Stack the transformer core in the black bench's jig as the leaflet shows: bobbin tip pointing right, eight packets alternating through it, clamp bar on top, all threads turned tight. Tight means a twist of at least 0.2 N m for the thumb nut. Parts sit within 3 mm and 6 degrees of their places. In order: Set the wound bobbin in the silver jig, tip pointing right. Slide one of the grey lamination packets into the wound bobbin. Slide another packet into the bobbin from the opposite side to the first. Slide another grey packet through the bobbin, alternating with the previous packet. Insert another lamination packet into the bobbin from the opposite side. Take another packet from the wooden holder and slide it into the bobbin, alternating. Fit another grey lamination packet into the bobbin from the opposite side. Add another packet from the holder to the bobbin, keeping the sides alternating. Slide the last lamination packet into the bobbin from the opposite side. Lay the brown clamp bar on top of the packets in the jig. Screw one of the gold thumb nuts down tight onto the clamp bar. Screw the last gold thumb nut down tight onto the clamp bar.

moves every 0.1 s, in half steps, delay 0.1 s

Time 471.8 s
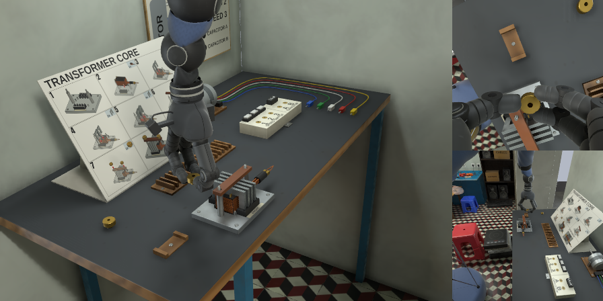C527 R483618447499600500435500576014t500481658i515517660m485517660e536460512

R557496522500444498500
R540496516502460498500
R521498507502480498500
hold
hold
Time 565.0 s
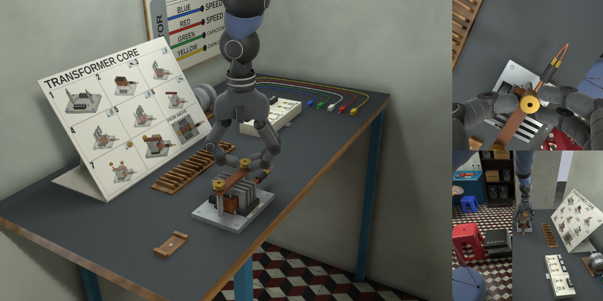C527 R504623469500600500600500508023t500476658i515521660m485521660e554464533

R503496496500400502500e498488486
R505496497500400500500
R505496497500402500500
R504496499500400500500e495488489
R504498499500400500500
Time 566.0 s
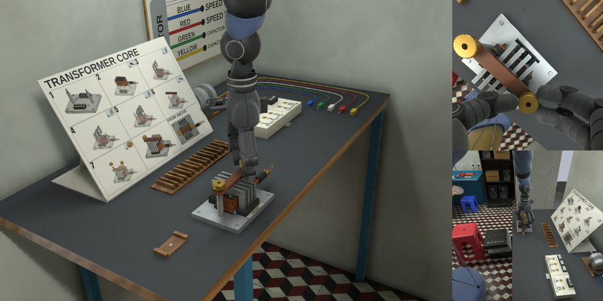C527 R504623469500600500467500594023t500476658i515521660m485521660e552455523

R506498499500402500500e496490487
R504498501500412500500
R502496500500448500500
R502496498
hold
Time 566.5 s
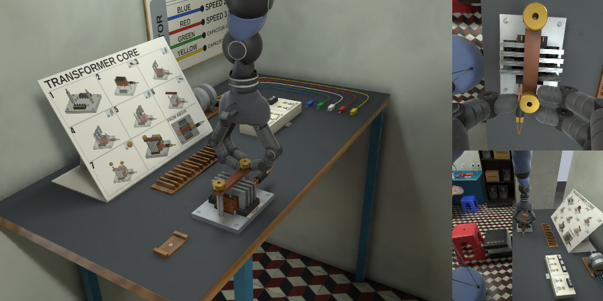C527 R505623469500600500415500553023t500476658i515521660m485521660e552453521

hold
R502498498500504500500t500505500i500495500m500495500
R502498498500510500500
R502496498500526500500t500505500i500495500m500495500
R502496498500542500500t500499500i500495500m500498500
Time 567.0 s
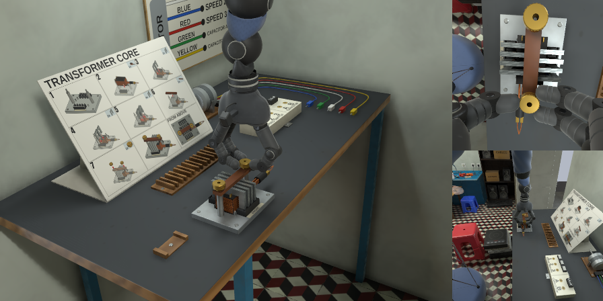C527 R505624469500600500418500557016t500480658i515518660m485518660e552453521

R502498498500568500500t500500499i500499499m500499499e498512512
R500498500500586500500t500503498i500498498m500497498
R502496498502596500500t500506497i500497497m500495497
R502496498502600500500i500497498m500496498
R500496500500600500500t500506497i500496498m500495498e499518518
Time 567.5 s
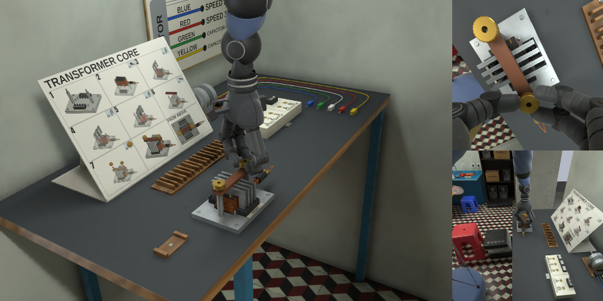C527 R505624468500600500474500597014t500480658i515516660m485517660e552457525

R500496500500598500500
R500496500500598500500
R500496500500598500500i500496499
R500496502500598500500e502518516
R500496502502598500500
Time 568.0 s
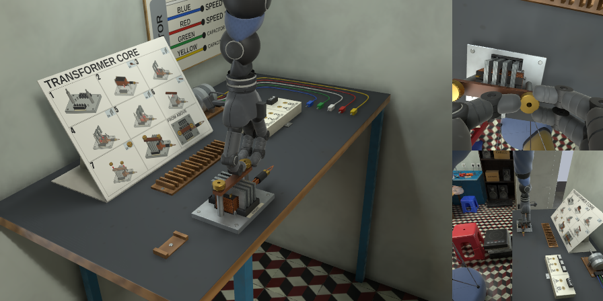C527 R504624469500600499560500580013t500480658i515516660m485516660e553461530

R502496500502598500500
R502496500500598500500
R502496502500598500500e503520521
R502496502500600500500
R502496500502600500500
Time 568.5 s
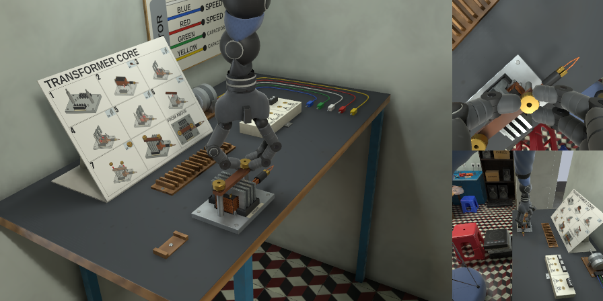C527 R504624469500600500599500512013t500480658i515515660m485516660e554464533

R502496500500598500500e502518516
R502496500500598500500
R502496500500598500500
R504496501500598500500
R504496501500598500500e502518514
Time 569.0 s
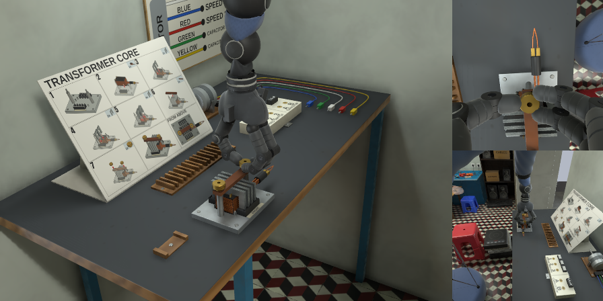C527 R504624469500600500564500423013t500481658i515516660m485517660e555470538

R504496499500592500500
R504494499500558500500
R502496498500522500500
R502496498
hold
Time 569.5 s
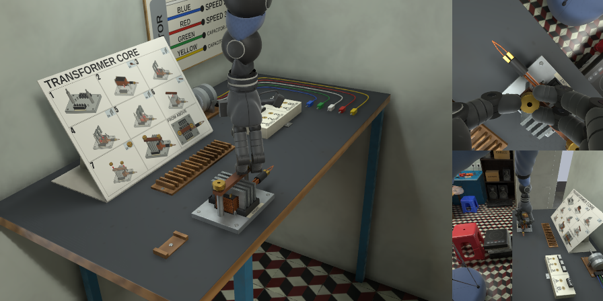C527 R504624470500600500517500401013t500481658i515516660m485517660e555471540

hold
hold
R502496498500496500500t500503499i500498499m500497499
R502496498500490500500t500499500i500499500m500499500
R502496498500476500500t500498500i500502500m500502500
R500496498500460500500t500497500i500503500m500503500
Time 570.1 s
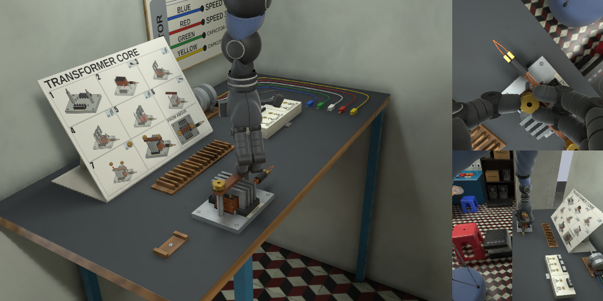C527 R504624469500600500520500402014t500480658i515516660m485517660e555471540

R500496500500442500500t500497500i500504500m500504500
R500496500502430500500e495490489
R500496500502426500500m500502500
R500496498500430500500e497490490
R502498498498456500500
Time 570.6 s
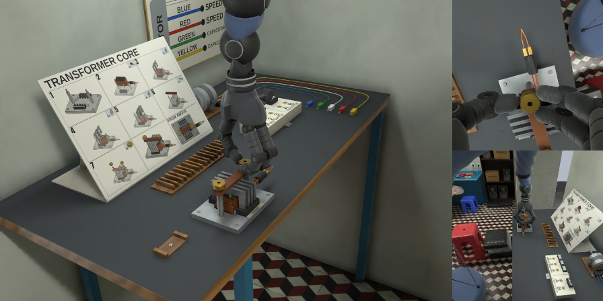C527 R504623469500600501572500430022t500476658i515521661m485521660e554468536

R502498498500484502500
Ri500501500m500501500
hold
Rt500505500i500495499m500495500
R502496500500504500500t500506500
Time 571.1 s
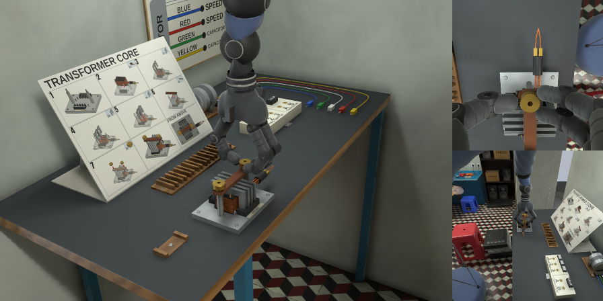C527 R504624469500600500580500440023t500476658i515521661m485522660e554467536

R504496501500510500500i500494499
R504498501500524500500t500500501i500501500m500499500
R504498501500542500500t500504497i500495497m500494497
R504498501500568500500t500511493i500490495m500489494
R504498499500586500500t500513492i500489494m500488493e500516514
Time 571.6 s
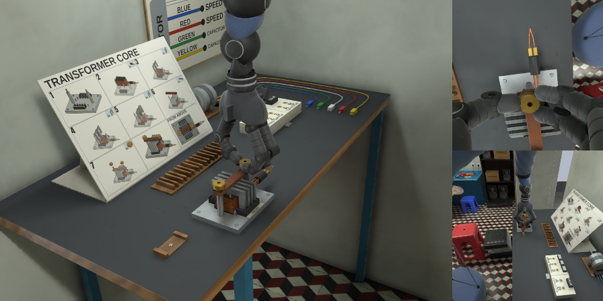C527 R504624470500600500564500423015t500481658i515517660m485518660e555470538

R504496499500596500500t500513492i500489495m500487493
R504494499500596500500t500514491i500489494m500487493
R504494499500596500500e504520515
R504494499500596500500t500513492i500490495m500487494
R505494497500596500500t500510494i500492496m500490495
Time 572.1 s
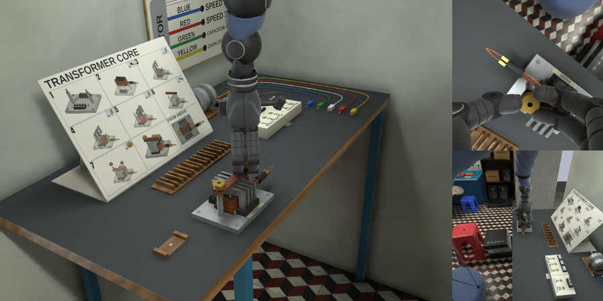C527 R505624470500600500483500401012t500482657i515516659m485517659e556473541

R505494497500586500500t500512493i500491496m500488494e500516512
R504496499500572498500t500514492i500490495m500487493
R502496498500554498500t500515491m500485492
R500496500500538500500t500516491i500491495m500481491
R498496502500520500500i500492496
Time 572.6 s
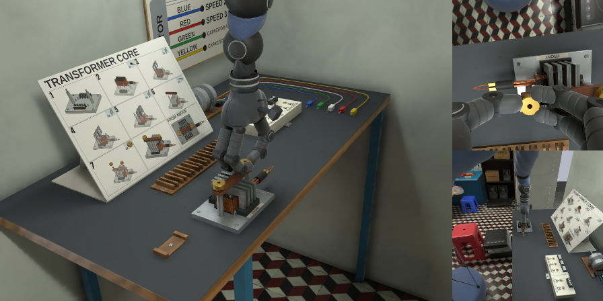C527 R505624469500600500427500431011t500482657i515512658m485519660e556476543

R498496502500508500500
hold
hold
R498496502500512500500
R498496502500524500500
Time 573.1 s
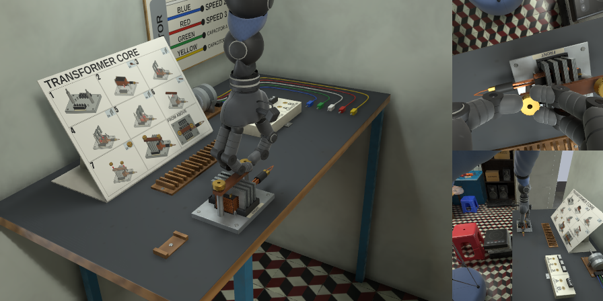C527 R505624469500600500423500436010t500483657i515512658m485518660e556476544

R498496502500528500500
R498496502500528500500
R497496504500518500500
hold
hold
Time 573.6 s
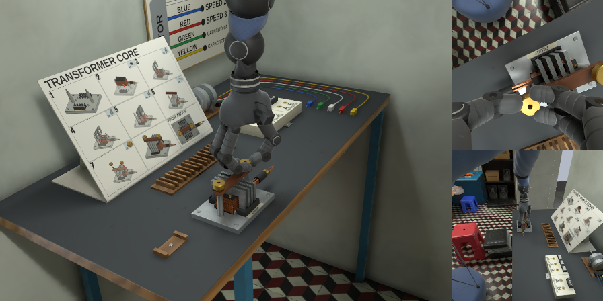C527 R506624469499600500412499452010t500482657i515511658m485518660e556478544

R497496504500502498500t500512493i500495497m500485493
Rt500504498i500498499m500495498
Rt500499500i500500499m500501500
Rt500498500i500501500m500503500
Rt500498500i500502500m500504500
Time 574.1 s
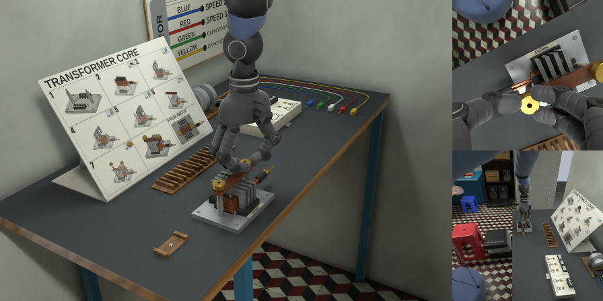C527 R505624469500600500412500453013t500481658i515513659m485518660e555477544

R502498502t500497500i500503500m500504500
Rt500492501i500512500m500506500
Rt500491501i500513500
Rt500496500i500513500
Ri500504501m500501500
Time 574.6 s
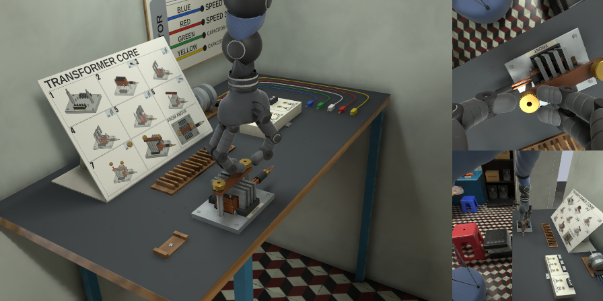C527 R505624469500600500412500453032t500471659i515525659m485525660e555477544

R502494498t500502500i500499501
R502480498e510490501
R502462498e520478501
R504442499e530468500
R502430498e536464499
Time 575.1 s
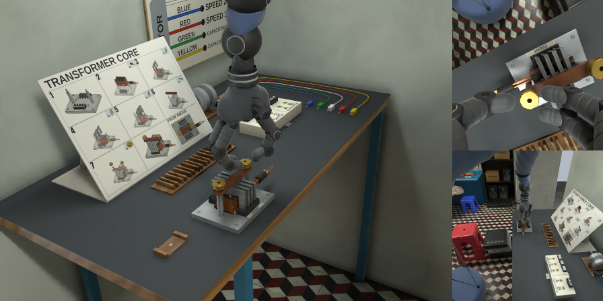C527 R505619469500600500412500453031t500473659i515526660m485526660e559473544

R502428498e536464499
R500432498e533468497
R500446498
R502460498
R502478498
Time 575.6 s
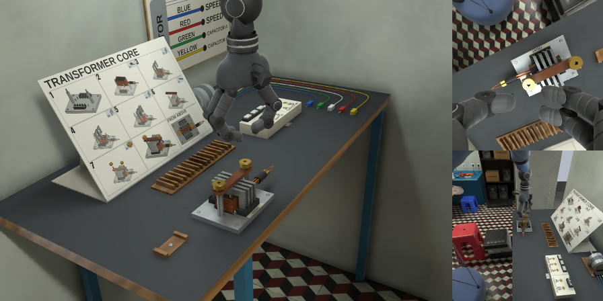C527 R505603469500600500412500453031t500473659i515526660m485526660e568464542

hold
hold
hold
hold
hold
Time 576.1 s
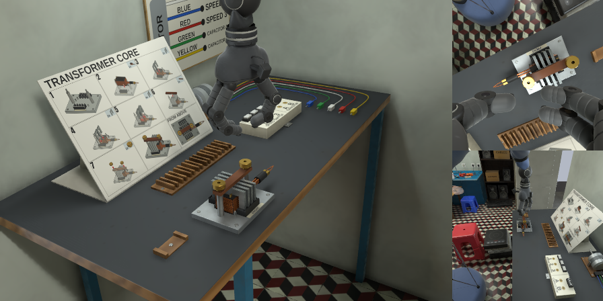C527 R505601469500600500412500453031t500473659i515526660m485526660e568464542

hold
hold
hold
hold
hold
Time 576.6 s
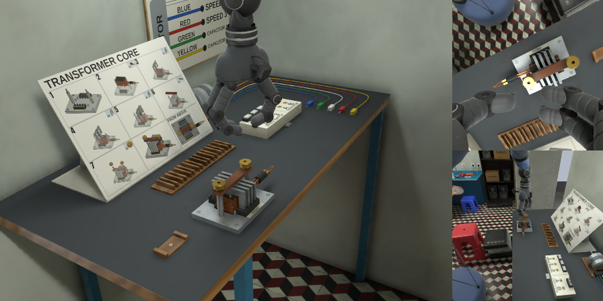C527 R505601469500600500412500453031t500473659i515526660m485526660e568464542

hold
hold
hold
hold
hold
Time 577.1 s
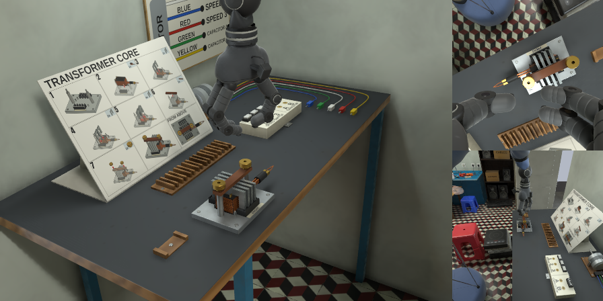C527 R505601469500600500412500453031t500473659i515526660m485526660e568464542

done
